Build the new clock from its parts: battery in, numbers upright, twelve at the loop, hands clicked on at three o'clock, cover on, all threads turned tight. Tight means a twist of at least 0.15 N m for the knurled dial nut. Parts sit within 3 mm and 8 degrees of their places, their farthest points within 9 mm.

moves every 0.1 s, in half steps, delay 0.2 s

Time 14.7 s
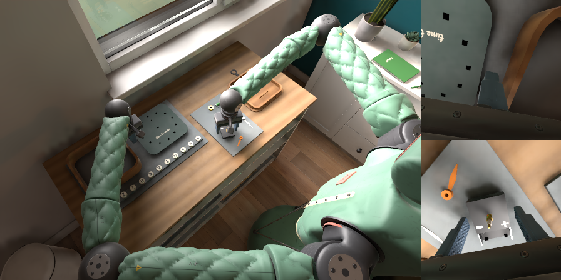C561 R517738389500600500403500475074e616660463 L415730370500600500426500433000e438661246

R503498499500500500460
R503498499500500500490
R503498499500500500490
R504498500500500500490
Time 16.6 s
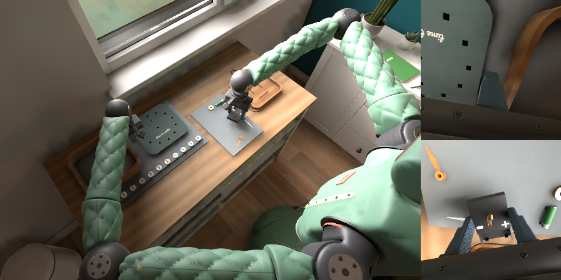C561 R530729410500600500421500562055e641656468 L415731370500600500426500433000e438662246

R555496587500588500500e577508505
R555498591500590500500e576506502
R553500586500586500500e571504500
R552502583501586498500e567506498
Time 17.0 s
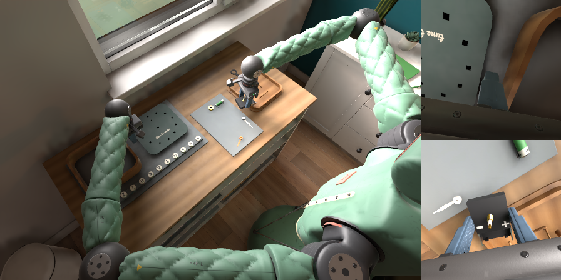C561 R541728428499600499475501597055e660657469 L415730370500600500426500433000e438661246

R550502583501588498500
R547504579501588498500
R543512568500584500500
R538518557500578500500e530512496
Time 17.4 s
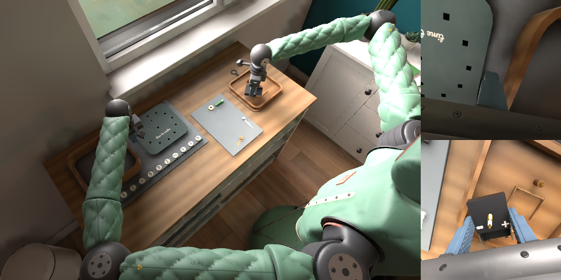C561 R551730446500600499536501593055e675658467 L416730370500600500426500433000e438662246

R523520537500558500500
R511516518503538499500
R505512504503518499500
R500500500500506500500
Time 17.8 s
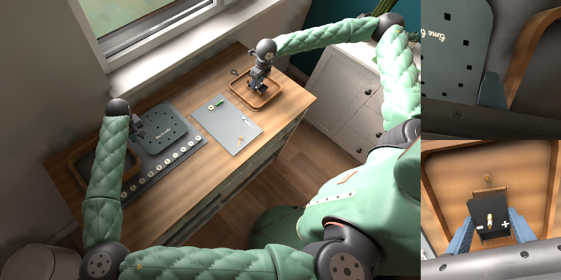C561 R557734454500600499572501569055e682660467 L416730370499600500426499433000e438661246

hold
R502496496
hold
hold
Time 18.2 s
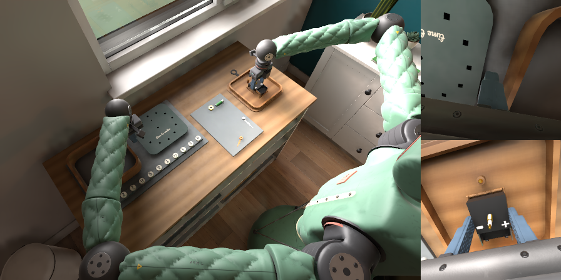C561 R557735455500600499574501567055e682660467 L416730370500600500426499433000e438661246

R499498497
R498498495
hold
hold
hold
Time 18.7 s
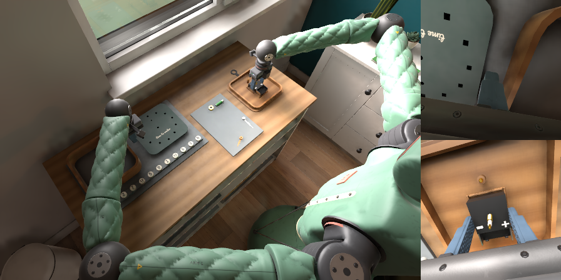C561 R557735454500600499574501567055e682661467 L416730370500600500426499433000e438661246

R503506499
R502514501
R500516500
R501510498
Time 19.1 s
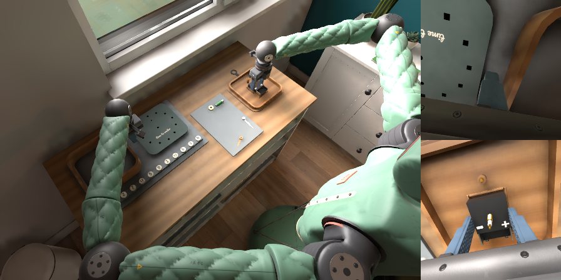C561 R557737454500600499574501567055e682661467 L416730370500600500426499433000e438661246

R501504498
hold
R501498498500502500500
hold
hold
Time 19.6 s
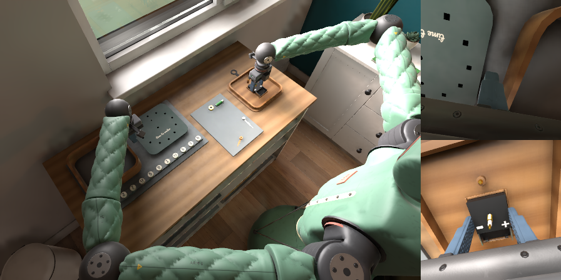C561 R557738454500600499574501567055e681662467 L416730370500600500426499433000e438661246

R501498498500500500513
hold
hold
hold
hold
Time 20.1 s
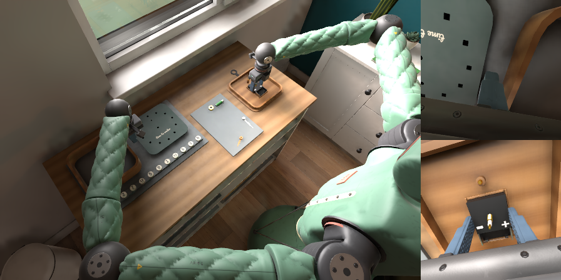C561 R557738454500600500575500567067e681662467 L416730370500600500426499433000e438661246

hold
R501478498
R497458497
R484434488e472474503
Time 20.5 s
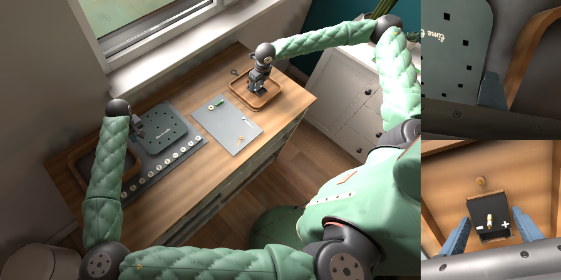C561 R557737454500600499575501567068e681662467 L416730370500600500426499433000e438661246

R463422476
R432432460
R412460448
R400488441
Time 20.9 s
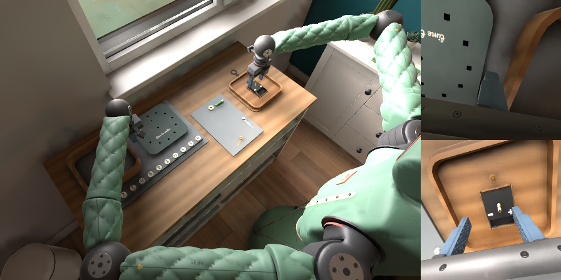C561 R549724450500600499575501567068e674656467 L416730370499600500426499433000e438661246

R400504441500498500500e376494502
R400512441
R400516441
R407526444
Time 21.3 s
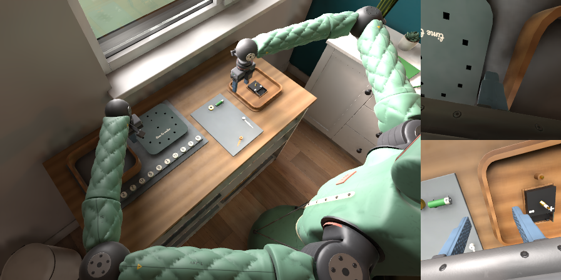C561 R528724439500600499574500567068e651654468 L415731370500600500426500433000e438661246

R419530452
R445532466502500501500
R469528481
R491514496
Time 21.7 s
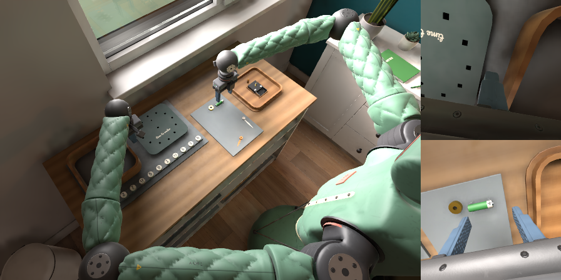C561 R511731429500600500574500567068e631657466 L415731370500600500426500433000e438661246

R501504498
hold
hold
hold
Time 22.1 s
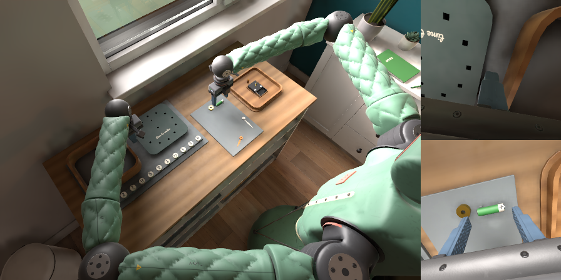C561 R509733428500600500574500567068e629658466 L416730370500600500426500433000e438661246

hold
R503498503
hold
hold
hold
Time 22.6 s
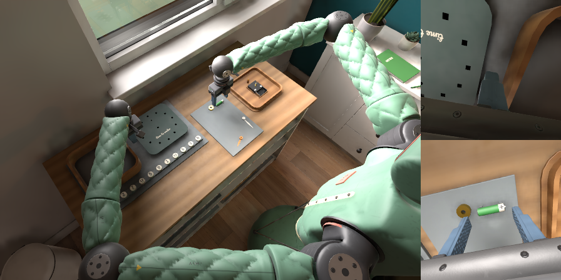C561 R509733429500600500574500567068e629658466 L415731370500600500426500433000e438661246

R502508501e492504498
R502518501
R504524502
R502518501
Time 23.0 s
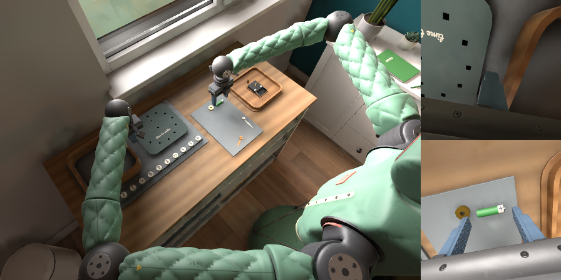C561 R509735429500600500574500567068e629658466 L415731370500600500426500433000e438662246

R502512501
R503504499
R503500499
hold
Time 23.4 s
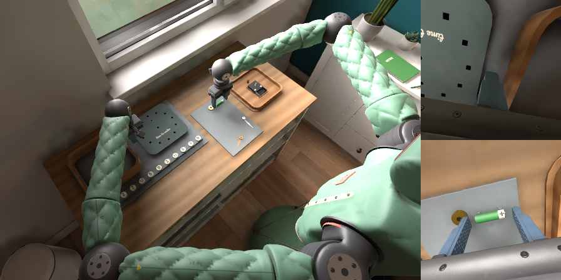C561 R509738429500600500574500567068e629660466 L415731370500600500426500433000e438661246

R502498501500500500460
R502498501500500500460
R503498499500500500460
R503498499500500500460
R503498499500500500490
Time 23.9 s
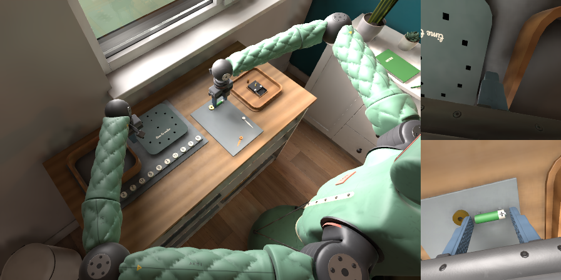C561 R509738429500600500574500567050e629660466 L415731370500600500426500433000e438662246

R502498501500500500490
R502498501500500500490
hold
R503498499
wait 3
R506482501
R515466505
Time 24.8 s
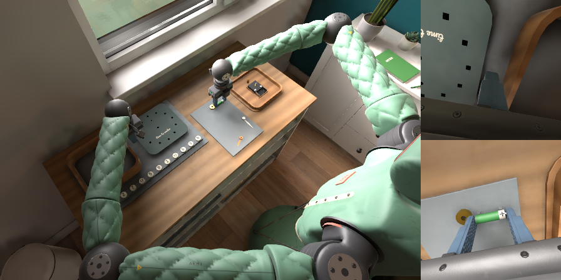C561 R509738429500600500574500567049e629660466 L415731370500600500426500433000e438662246

R543454516
R574456525
R597460534
R606468538e599492510
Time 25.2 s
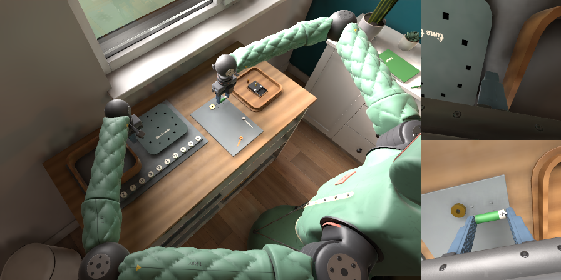C561 R517731432500600500574500567049e638657467 L415731370500600500426500433000e438661246

R610476539e605492506
R611480540
R612488538
R608494539
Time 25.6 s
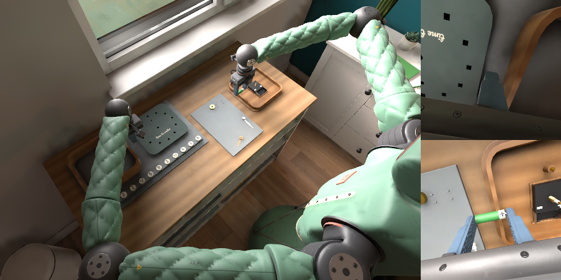C561 R539726440500600500574500567049e662655468 L416730370500600500426500433000e438661246

R599512534
R587528531e576516489
R553536518
R523530508
